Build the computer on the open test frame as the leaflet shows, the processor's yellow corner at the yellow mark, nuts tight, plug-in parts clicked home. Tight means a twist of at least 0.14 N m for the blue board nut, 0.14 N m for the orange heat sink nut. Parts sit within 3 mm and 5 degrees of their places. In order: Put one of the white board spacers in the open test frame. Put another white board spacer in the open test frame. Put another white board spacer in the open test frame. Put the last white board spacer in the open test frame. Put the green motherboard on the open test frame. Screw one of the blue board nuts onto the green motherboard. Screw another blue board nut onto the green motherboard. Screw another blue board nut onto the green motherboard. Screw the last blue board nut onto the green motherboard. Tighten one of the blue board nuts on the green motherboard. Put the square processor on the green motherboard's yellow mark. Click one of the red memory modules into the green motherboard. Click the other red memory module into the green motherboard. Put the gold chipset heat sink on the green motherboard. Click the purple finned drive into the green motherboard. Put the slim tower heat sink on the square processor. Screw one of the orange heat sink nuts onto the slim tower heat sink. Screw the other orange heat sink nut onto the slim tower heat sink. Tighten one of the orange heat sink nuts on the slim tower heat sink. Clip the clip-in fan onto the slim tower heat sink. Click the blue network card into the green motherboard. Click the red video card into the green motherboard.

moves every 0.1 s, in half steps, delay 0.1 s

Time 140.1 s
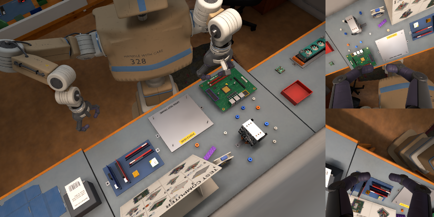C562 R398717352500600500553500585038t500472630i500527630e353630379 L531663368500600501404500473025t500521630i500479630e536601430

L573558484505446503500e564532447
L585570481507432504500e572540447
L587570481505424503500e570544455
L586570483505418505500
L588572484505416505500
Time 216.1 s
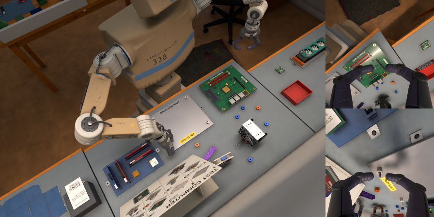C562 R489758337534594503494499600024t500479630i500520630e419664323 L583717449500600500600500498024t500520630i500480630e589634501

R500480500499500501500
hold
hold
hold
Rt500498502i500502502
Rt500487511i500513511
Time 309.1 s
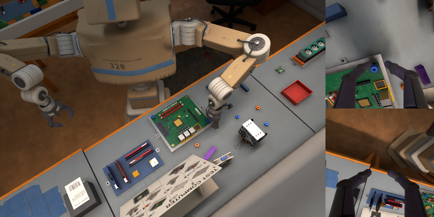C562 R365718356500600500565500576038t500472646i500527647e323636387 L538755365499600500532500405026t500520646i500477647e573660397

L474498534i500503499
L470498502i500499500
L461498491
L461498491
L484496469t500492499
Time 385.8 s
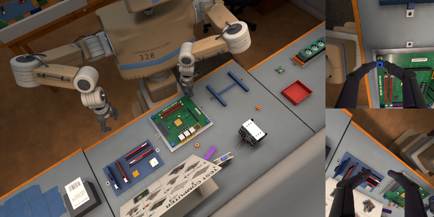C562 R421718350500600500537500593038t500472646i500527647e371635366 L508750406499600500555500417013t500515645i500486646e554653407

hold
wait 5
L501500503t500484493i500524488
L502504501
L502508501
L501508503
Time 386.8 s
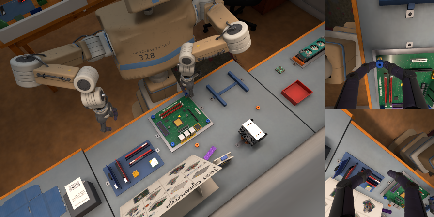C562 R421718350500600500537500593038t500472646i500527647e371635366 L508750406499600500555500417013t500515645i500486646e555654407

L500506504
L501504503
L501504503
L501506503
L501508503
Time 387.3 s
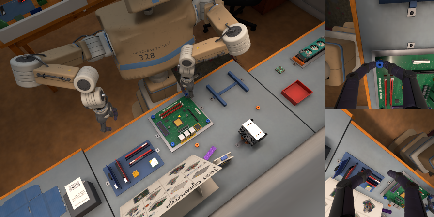C562 R421718350500600500537500593038t500472646i500527647e371635366 L508753406499600500555500417013t500515645i500486646e554656407

hold
L501500503
hold
hold
Lt500491496i500514494
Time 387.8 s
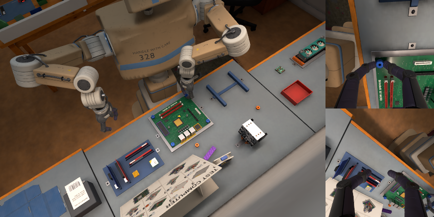C562 R421718350500600500537500593038t500472646i500527647e371635366 L508754406499600500555500417013t500515645i500486646e554657406

Lt500499500i500501500
Lt500502500i500498500
Lt500503500i500497500
hold
hold
L506498507498498499500i500498500
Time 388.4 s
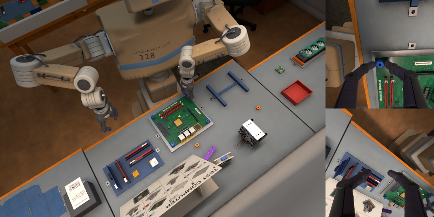C562 R421718350500600500537500593038t500472646i500527647e371635366 L508754406499600500555500417019t500518646i500483646e554657406

L516500513
L517500522501498498500t500501500
L499500532
L483498525
L477498499
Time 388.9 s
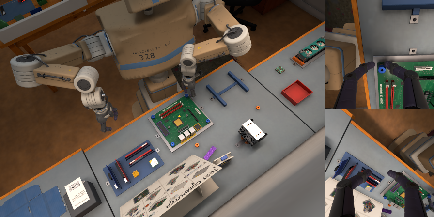C562 R422718350500600500537500593038t500472646i500527647e371635366 L510754410500600500556500417022t500519646i500481646e555657407

L472498484
L461498484
L472498479499502502500t500492499
L504496460t500489498
L532496461t500492498
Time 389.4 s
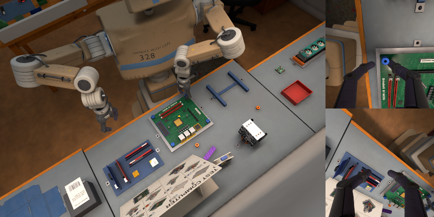C562 R421718350500600500537500593038t500472646i500527647e371636366 L504754407501600500556500417027t500524647i500481647e549658405

L534498491t500499500
L530498515t500502500
L537500520t500503501
L528500525i500507498
L494498545i500509498e486496496
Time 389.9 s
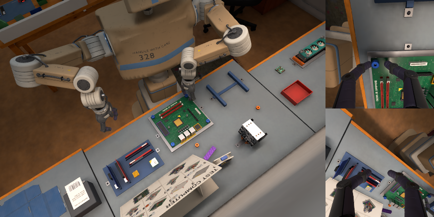C562 R421718351500600500537500593038t500472646i500527647e371635366 L511754404500600500556500417029t500519646i500474648e557657407

L468498545e462496488
L465498516i500501500
L471498487
L461498484t500495499
L473498482t500492498i500499500
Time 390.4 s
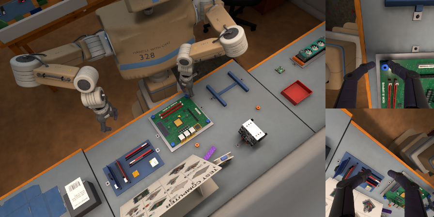C562 R422718350500600500537500593038t500472646i500527647e371635366 L507754409501600499556499417028t500526648i500482646e551657406

L505498463t500490497
L533498460
L537498490t500499500
L532498516t500502501
L537498520i500503500
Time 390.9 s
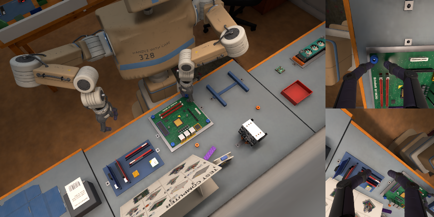C562 R421718350500600500537500593038t500472646i500527647e372635366 L508754402500600500556500417023t500517645i500478647e554657406

L528498527i500507499
L494498545t500501500i500509498
L470498546i500507498
L465498516i500501500
L471498487
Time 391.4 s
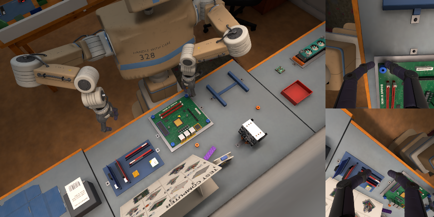C562 R422718350500600500537500593038t500472646i500527647e371635366 L509754410500600499556499417022t500520646i500482646e554657406

L461498484t500496499
L473498482t500492498i500499500
L506498461t500490498e509492504
L533498460t500492498e531494509
L536498492t500499500e533498510
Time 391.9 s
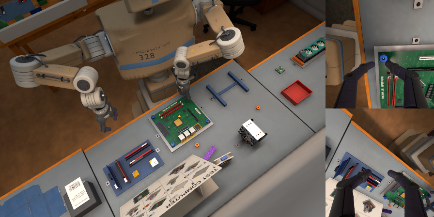C562 R421718350500600500537500593038t500472646i500527647e371635366 L505754404501600500556499417023t500520646i500481647e550657405

L532498518t500502500
L537498520t500503501
L526498526i500508499
L494500545i500510498
L470500546
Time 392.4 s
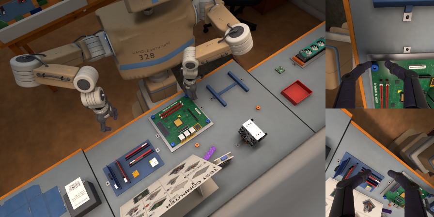C562 R421718351500600500537500593038t500472646i500527647e371635366 L512754405500600500556500417027t500520646i500476648e558657408

L468498514i500501500
L471496487i500499500
L461496484t500496499
L471498481t500492498i500499500
L506498461t500490497
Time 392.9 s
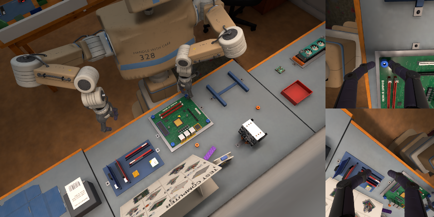C562 R422718350500600500537500593038t500472646i500527647e371636366 L505754408501600499556499417029t500527648i500481646e550657405

L533498460t500492498
L536498492t500499500
L532498518t500502501
L539498521
L527498524i500507498e521492507
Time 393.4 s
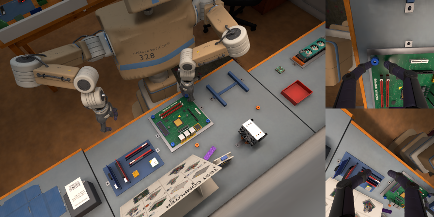C562 R421718350500600500537500593038t500472646i500527647e371635366 L509755403500600500556500417027t500518646i500475648e555657407

L495498543t500501500i500509498e486496496
L470498546e463500489
L465498516i500501500
L470498489
L461498484t500496499
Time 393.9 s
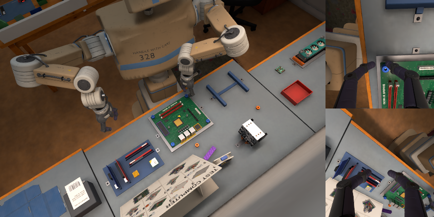C562 R421718350500600500537500593038t500472646i500527647e371636366 L509755410501600499556499417025t500524647i500482646e552657406

L473498482t500492498i500499500
L505498463t500490498
L528498455t500492498
L524498473t500499500
Lt500502500
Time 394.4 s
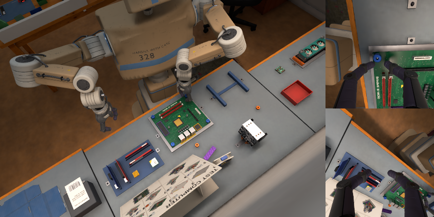C562 R421718351500600500537500593038t500472646i500527647e371636366 L506755402500600500556500417020t500518646i500481646e552657406

L502498501i500501500
hold
L506498507i500502500
L515498522
L525498528i500503500
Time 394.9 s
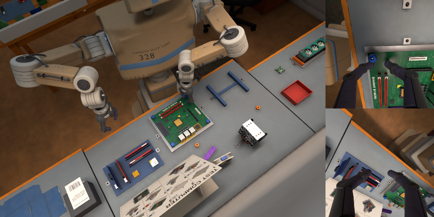C562 R421718350500600500537500593038t500472646i500527647e371636366 L507755401500600500556500417024t500520646i500479647e553657406

L538498523i500504499
L528498525i500508498
L495498543i500510497
L468498545
L465498516i500501500
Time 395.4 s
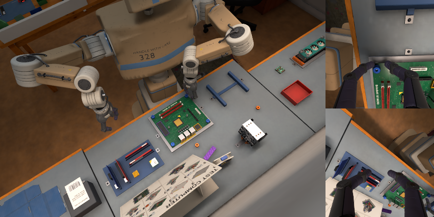C562 R422718350500600500537500593038t500472646i500527647e372636366 L512755408500600499556500417022t500520646i500481646e557657407

L470498489i500498501
L461498484e468498493
L471498481t500492499
L506498461t500490498
L534498460t500492498
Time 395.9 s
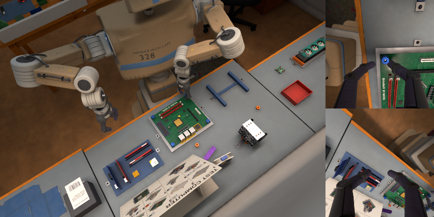C562 R421718350500600500537500593038t500472646i500527647e371635366 L504755407501600500556499417026t500524647i500481647e548657405

L537498490t500499500
L530498515t500502501
L537498520t500503501i500503499
L528498527i500507498
L496498546i500509498
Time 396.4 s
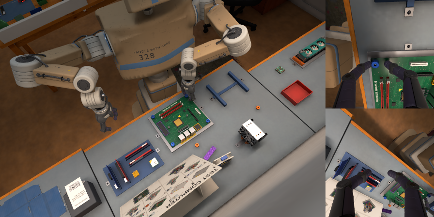C562 R421718351500600500537500593038t500472646i500527647e371635366 L511755404500600500556500417029t500519646i500473648e557657407

L470500546i500507498
L466498514i500501500
L468498488
L461498484t500496499
L474498480t500492498
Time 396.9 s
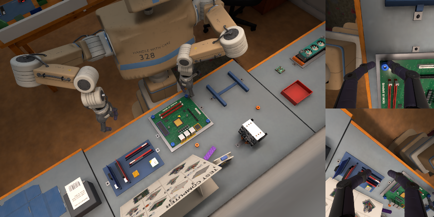C562 R422718350500600500537500593038t500472646i500527647e371635366 L507755409501600499556499417029t500527648i500482646e551658405

L506496461t500490497i500499500e514494504
L532496461t500492498e531492509
L536498492t500499500e533494510
L530498515t500502501
L537500520
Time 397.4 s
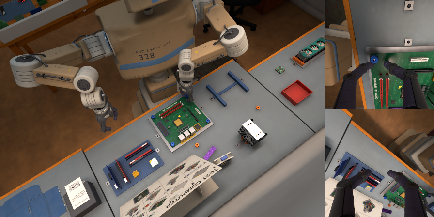C562 R421718350500600500537500593038t500472646i500527647e372635366 L508755402500600500556500417023t500517645i500477647e553657406

L526500526i500508498
L494500545i500510498
L468498545
L467498516i500501500
L470498489
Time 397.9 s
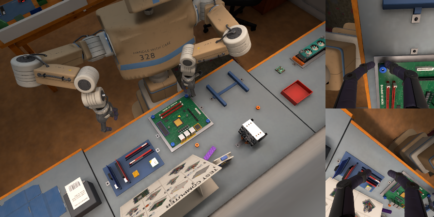C562 R422718350500600500537500593038t500472646i500527647e371636366 L509755410500600499556499417022t500521647i500482646e554657406

L461498485
L471498481t500492498i500499500
L506496461t500490497
L533496460t500492497
L537498490t500499499
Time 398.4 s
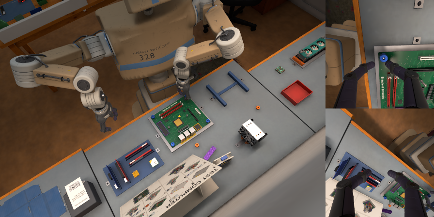C562 R421718350500600500537500593038t500472646i500527647e371636366 L504755404501600500556499417022t500520646i500481646e550657405

L530498515t500502501
L537500520
L528500527i500507499
L496498546i500510498e486496496
L470498546i500506499e459496489
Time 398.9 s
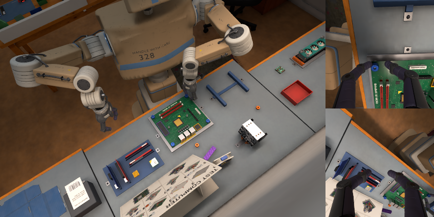C562 R421718351500600500537500593038t500472646i500527647e371635366 L512755406500600500556500417027t500520646i500477647e558657407

L467498512i500501500
L471498487
L462498486
L471498481t500492498i500499500
L506498461t500490497
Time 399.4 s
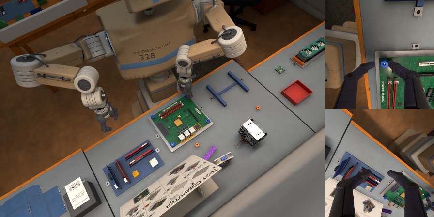C562 R422718350500600500537500593038t500472646i500527647e371636366 L505755408501600499556499417029t500527648i500482647e549657405

L533496460t500492498
L536498492t500499500
L530498517t500502501
L538500523
L534498521i500507498
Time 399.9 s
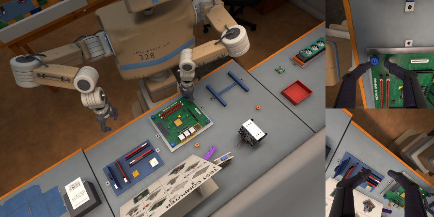C562 R421718350500600500537499593038t500472646i500527647e371635366 L509755403500600500556500417027t500518646i500475648e555657406

L507498525i500509498
L484498522i500507498
L471500507i500501500
L476500494
L489498495
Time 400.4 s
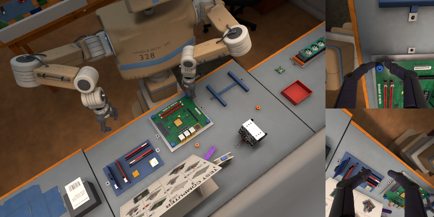C562 R421718350500600500537499593038t500472646i500527647e371636366 L510755407500600500556499417021t500520646i500482646e555657406

hold
L501498503i500499500
hold
hold
Lt500495500i500504500
hold
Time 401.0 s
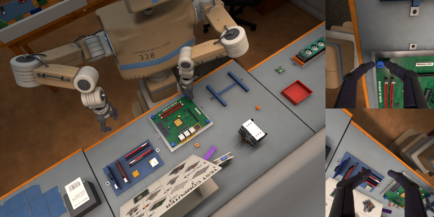C562 R421718350500600500537500593038t500472646i500527647e371635366 L508755406500600500556500417022t500520646i500481646e553658406

Lt500497500i500504500
Lt500501499i500504500
Lt500493497i500508497
Lt500479491i500526487
Lt500467482i500540473
Lt500465479i500544468
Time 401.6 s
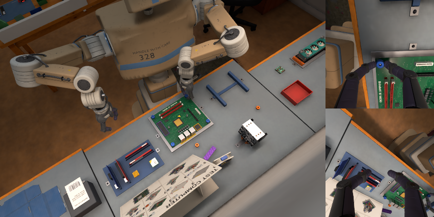C562 R421718350500600500537500593038t500472646i500527647e371635366 L508755406500600500556499417014t500516646i500486646e553658406

hold
hold
L500496504500516500500
L500496504500532500500
L500496504500538500500
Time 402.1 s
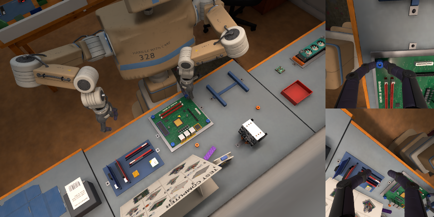C562 R421718350500600500537500593038t500472646i500527647e371635366 L508755406500600500552499415012t500514645i500486645e553658406

L498496504500538500500
L498496504500540500500e500490500
L500496504500540500500
L500496504500540500500
L500496504500540500500
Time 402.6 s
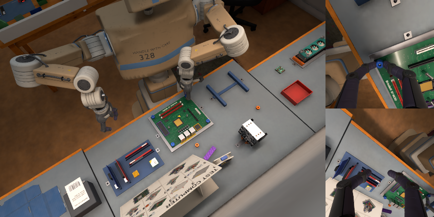C562 R421718350500600500537500593038t500472646i500527647e371635366 L508755406500600500521499402012t500514645i500486645e552656406

L500496504500540500500
L500496504500540500500
L500496504500540500500
L500496504500540500500
L500496504500540500500e497490501
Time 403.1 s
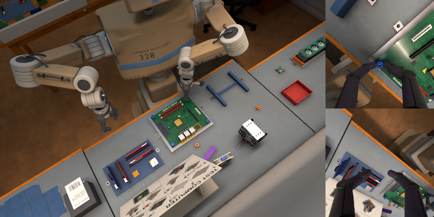C562 R421718350500600500537500593038t500472646i500527647e371635366 L508755406500600500486500401012t500514645i500486645e552655406

L501496503500540500500
L501496503500540500500
L500496504500538500500
L500496504500530500500
L501496503500520500500
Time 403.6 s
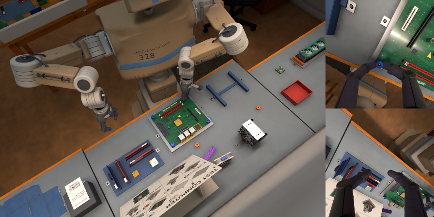C562 R421718350500600500537500593038t500472646i500527647e371635366 L508755406500600500453500412012t500514645i500486645e551654406

L501496503500516500500
L501496503500514500500
L501496503500514500500
L501496503500514500500
L501496503500514500500
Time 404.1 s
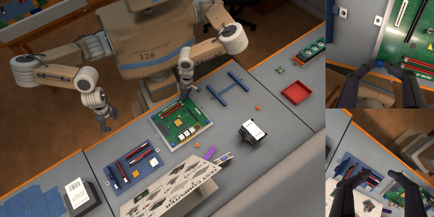C562 R421718350500600500537500593038t500472646i500527647e371635366 L508755406500600500440500420012t500514645i500486645e551654406

L501496503500514500500
L501496503500514500500
L501496503500514500500
L501496503500514500500
L501496503500514500500
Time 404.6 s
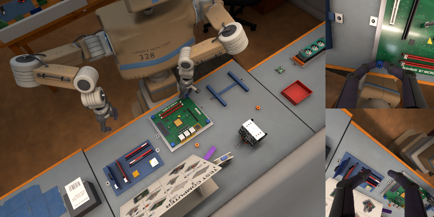C562 R421718350500600500537500593038t500472646i500527647e371635366 L508755406500600500431500427012t500514645i500486645e551653406

L501496503499514502500
L501496503497514501500
L500496504498514499500
L501496503500514500500
L501496503500514500500
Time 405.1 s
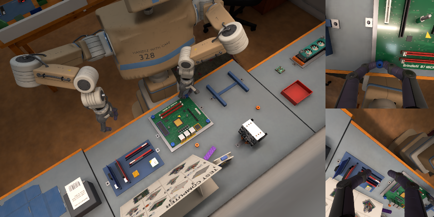C562 R421718350500600500537500593038t500472646i500527647e371635366 L508755406500600499424500435012t500514645i500486645e551653406

L501496503500514500500
L501496503500516500500
L501496503500516500500
L501496503500514500500
L501496503500514500500e499490502
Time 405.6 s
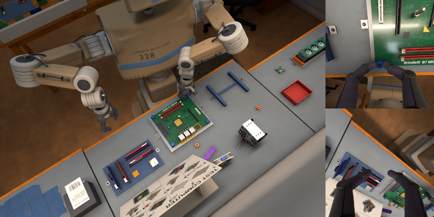C562 R421718350500600500537500593038t500472646i500527647e371635366 L508755406500600500417500445012t500514645i500486645e551653406

L500496504500514500500
L501498503500500500500
hold
hold
Lt500468481i500544468
